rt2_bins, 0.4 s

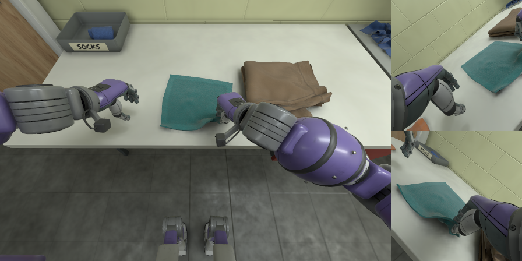R 427 -82 841, 17 4 -98, 96 24 18, 0, tips 15 39 126, 22 52 126, 5 51 125, -13 47 122. L 438 198 877, 17 -5 -98, -95 24 -17, 43, tips 15 -18 125, 21 -76 125, 4 -76 126, -13 -76 122. Base. Head 0 62. Camera 163 0 1251, 47 0 -88, 0 -100 0

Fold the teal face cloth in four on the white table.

0 128 128 128 128 128 128 255 128 128 128 128 128 128 128 128 128 128 128 128 122 102 119 131 134 131 175 128 122 128 128 132 128 128 133 128 128 132 128 128 128 128 128 128
